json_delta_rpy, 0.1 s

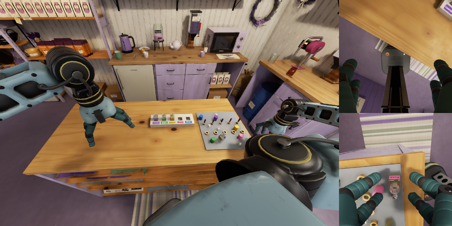R 109 -633 109, 0 0 -100, -82 58 0, 42, tips 19 -29 131, 19 29 131, -19 28 131, -19 -29 131. L 409 8 313, 0 0 -100, 0 -100 0, 112, tips 19 66 131, 19 -66 131, -19 -66 131, -19 66 131. Head -33 47. Camera 110 -37 638, 57 -37 -73, -54 -84 0

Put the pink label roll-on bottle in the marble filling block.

{"right": {"position": {"x": 0.5, "y": -0.2, "z": -8.5}, "rotation": {"roll": -0.2, "pitch": 0.1, "yaw": 0.2}, "grip": 0.29, "thumb": {"thumb_x": 0.0, "thumb_y": 4.1, "thumb_z": -1.0}, "index": {"index_x": 0.0, "index_y": -6.1, "index_z": -1.5}, "middle": {"middle_x": 0.0, "middle_y": -6.1, "middle_z": -1.5}, "ring": {"ring_x": 0.0, "ring_y": 6.1, "ring_z": -1.5}}}
